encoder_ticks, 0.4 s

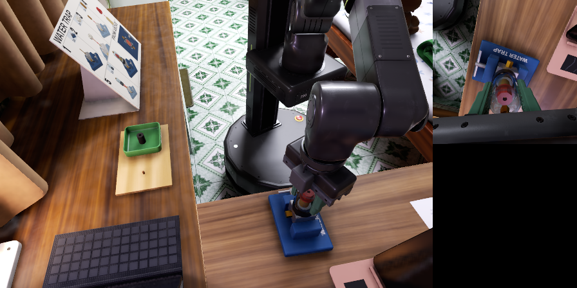R joints 33 51 57 0 72 52, 553 -402 856, 0 0 -100, 100 8 0, 40. Torso joints 347. Camera 730 -655 1335, -61 26 -75, 45 89 -6
2426,2627,2695,2046,2867,2641,40,347

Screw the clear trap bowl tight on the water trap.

2428,2629,2692,2051,2870,3190,30,347
